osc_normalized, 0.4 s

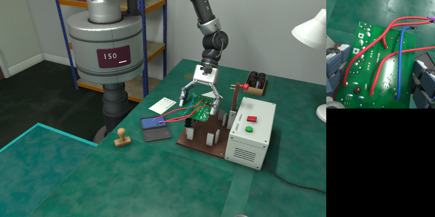R 536 231 151, 40 -41 -82, -71 -70 0, 104. Camera 1214 -149 695, -77 28 -58, 34 94 0

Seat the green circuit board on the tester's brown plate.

[-0.105, 0.287, -0.125, 0.000, 0.000, 0.000, -0.60]
